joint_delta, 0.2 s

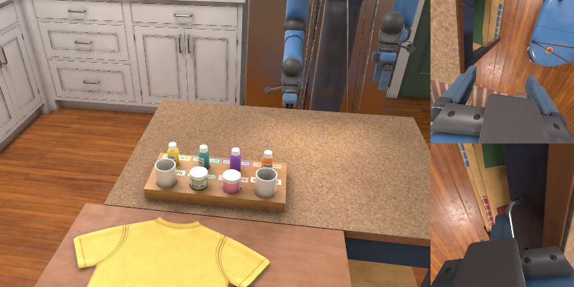R joints 2 -9 96 1 -60 -92, 472 -223 714, 45 1 -89, 89 1 45, 0. L joints -22 -7 127 -3 -112 -70, 375 111 872, 14 0 -99, -99 0 -14, 92. Torso joints 668. Base. Camera 1829 -295 1541, -81 -13 -57, -15 99 -1

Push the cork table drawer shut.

R499498502497504507502 L500499501500500500500 B501500500
